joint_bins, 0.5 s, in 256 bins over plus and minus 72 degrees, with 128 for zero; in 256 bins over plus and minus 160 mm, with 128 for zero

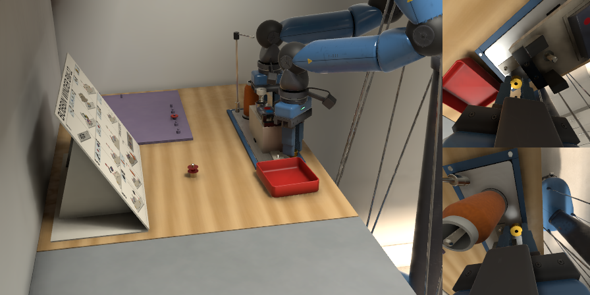R joints -42 4 82 0 -86 90, 360 36 855, 0 0 -100, -74 -67 0, 24. L joints -3 -35 114 0 -78 -1, 204 208 855, 0 0 -100, -8 -100 0, 24. Torso joints 832. Base. Camera -413 1462 1480, 50 -76 -41, -84 -54 -3

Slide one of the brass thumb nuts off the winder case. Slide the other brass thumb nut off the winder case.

128 129 127 128 128 128 99 128 128 127 128 129 128 99 128 128 128 128
